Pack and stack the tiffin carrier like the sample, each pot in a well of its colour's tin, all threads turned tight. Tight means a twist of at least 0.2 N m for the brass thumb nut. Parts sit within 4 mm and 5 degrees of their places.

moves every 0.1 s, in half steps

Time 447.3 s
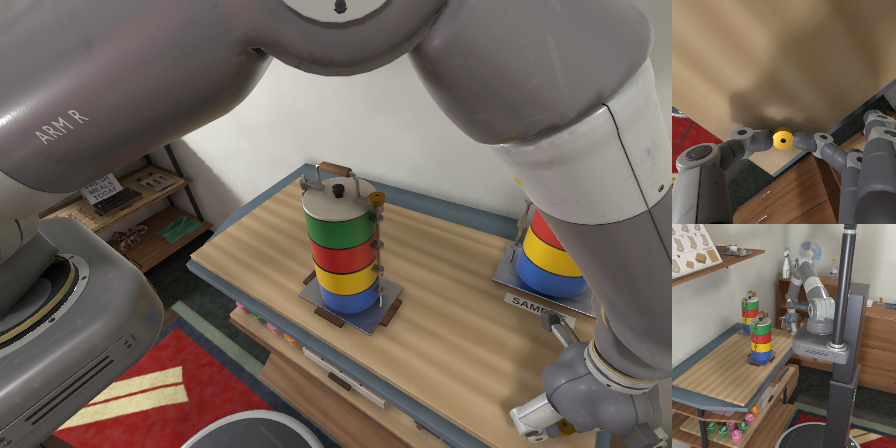C538 R567637294500600500599500511020t500476657i530609670m500520659r470604672e500498297

R463450529500490500500t500507497i500494504m500489495r500494503
R448430544500484500500t500505498i500494504m500491496r500495503
R440420552500482500500t500506498i500495503m500490496
R435416555500482500500t500507497i500499500m500487494r500497501
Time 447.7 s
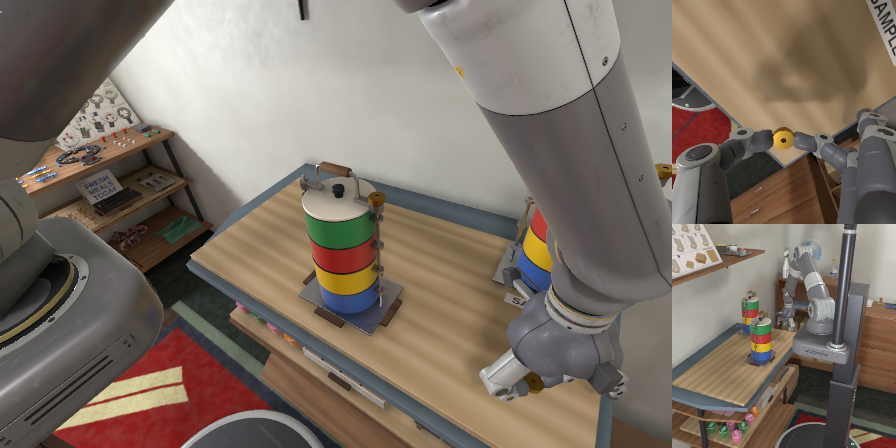C538 R555621305501600500597499522021t500476657i530601674m500520660r470599675e492481301

R433416556499480502500t500508496m500485493r500499500
R434416557499480504500t500510496i500499500m500484492r500499500
R435416555501480502500t500511495i500497501m500482491r500497501
R435418555501478502500i500496502m500481490
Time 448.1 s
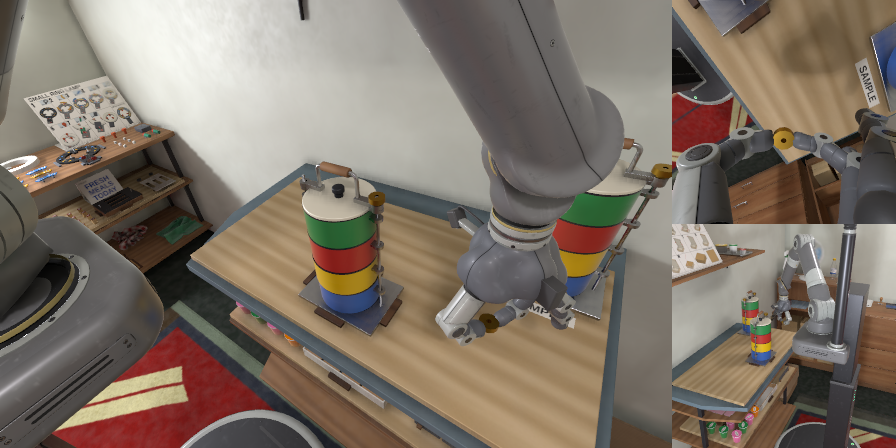C538 R541602317501600500593499537020t500476657i530600674m500520660r470596676e477462305

R433418556499476502500i500496502
R433418556499474502500i500496502
R432418558499472504500
R433418556499468504500
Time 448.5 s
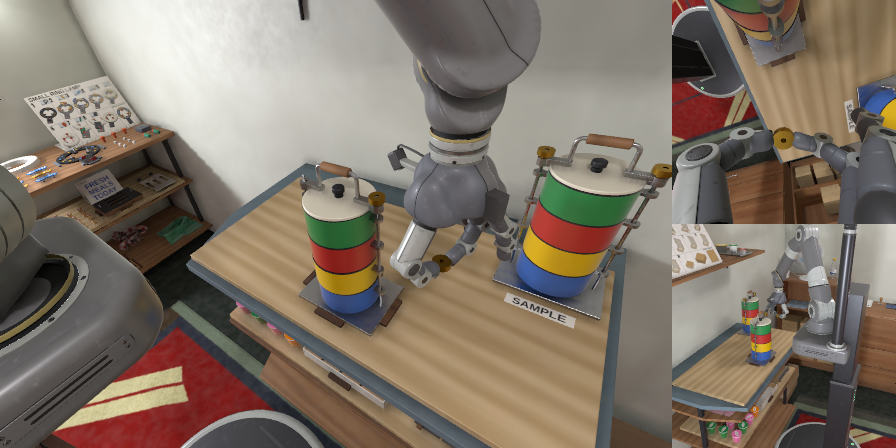C538 R526583330501600500583499556020t500476657i530596676m500519660r470595676e459449308

R432420558499464502500
R431422560499462502500
R429424561499458502500
R428428563499452502500
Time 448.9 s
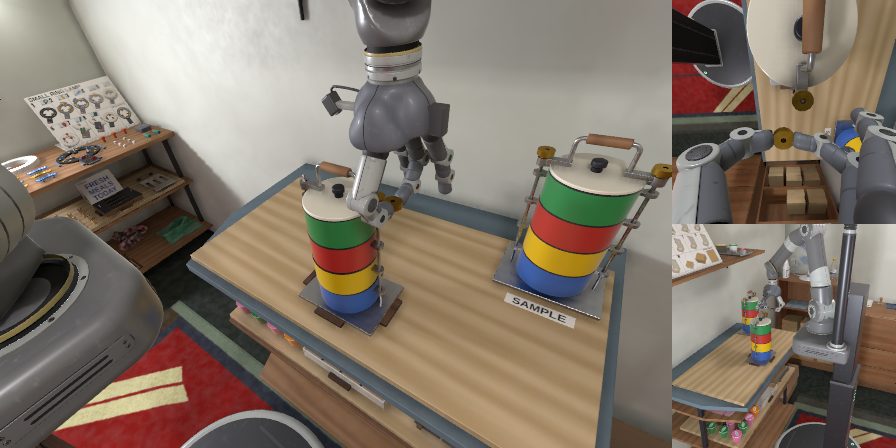C538 R510565343501600500561499579020t500476657i530596676m500519660r470595676e440440308

R427432567499448504500
R426444573499448504500
R422462580501450502500
R417484583501456502500
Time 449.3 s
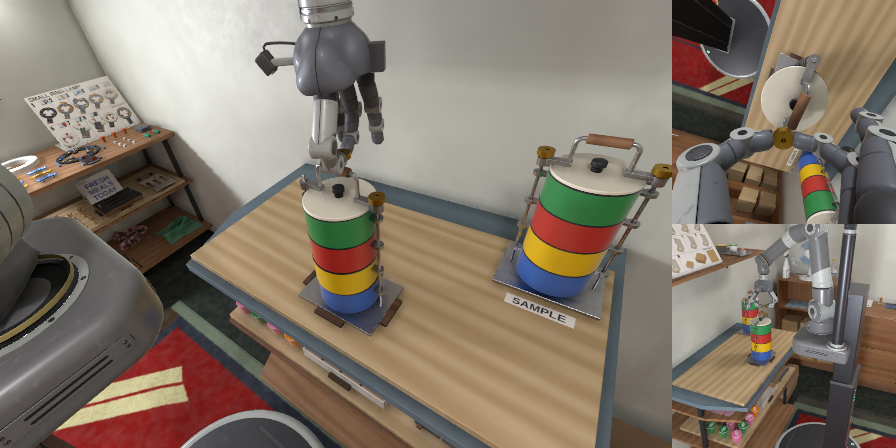C538 R493554360501600500527500596020t500476657i530596676m500519660r470595676e426437308

R417506581499464502500
R429530569499474502500
R443546557501482502500
R466552534502490501500
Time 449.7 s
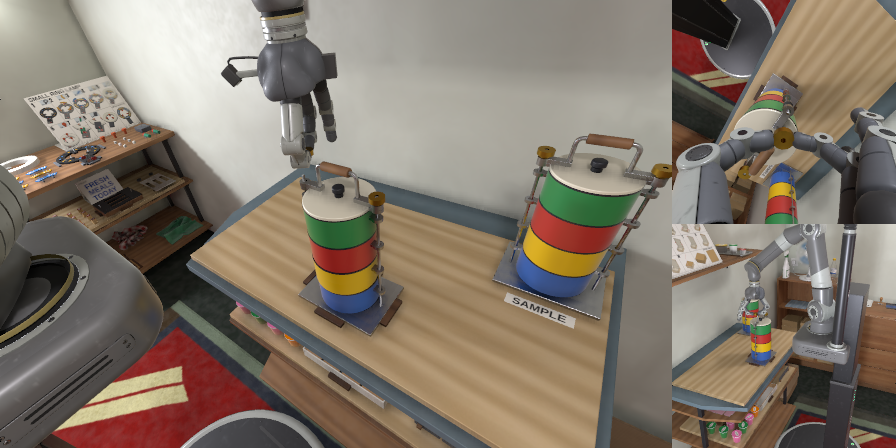C538 R479561374500600500508500600020t500476657i530596676m500519660r470595676e426437311

R485548517502496501500
R494530507502498501500
hold
hold
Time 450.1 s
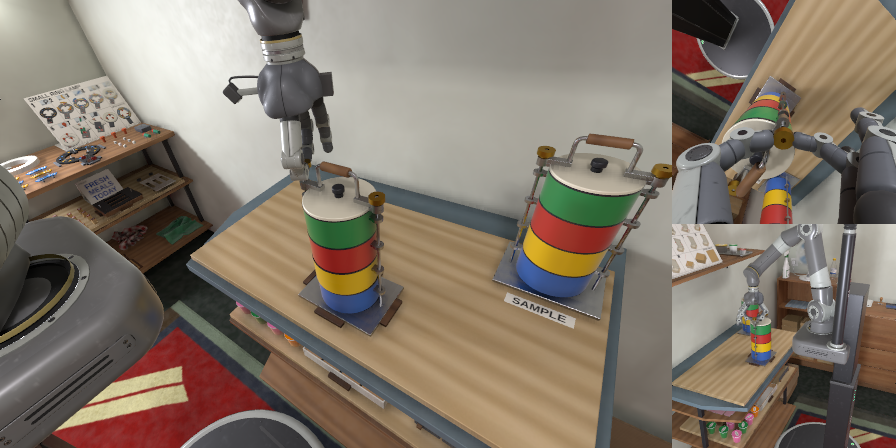C538 R478566376500600500507500600020t500476657i530596676m500519660r470595676e430438314

hold
hold
hold
R502502499
hold
